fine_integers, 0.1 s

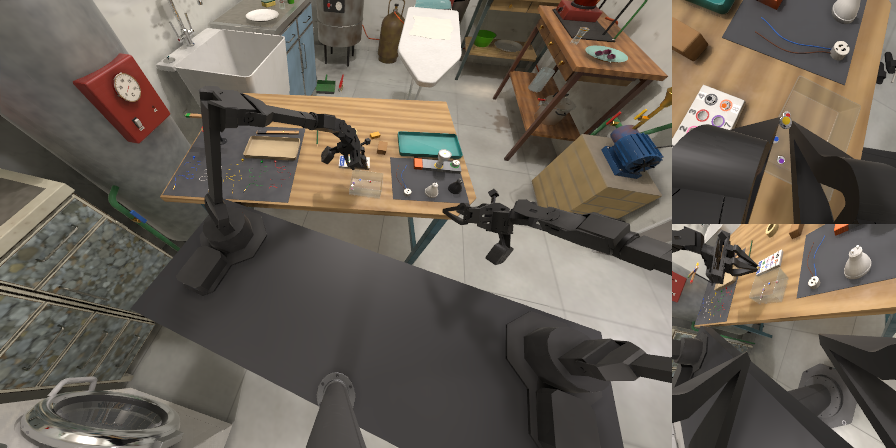R 301 -147 181, 31 69 -65, 60 -67 -43, 66. L 476 157 86, 24 -46 -86, -91 -41 -3, 11. Camera -144 25 691, 48 19 -85, 37 -93 0
30100,-14692,18063,-22977,-6378,-7010,6600,47621,15658,8624,23427,-15290,6764,1064

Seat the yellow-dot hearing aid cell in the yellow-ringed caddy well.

30088,-14684,18084,-22966,-6380,-7017,6600,49689,19146,7830,24187,-13598,7511,655
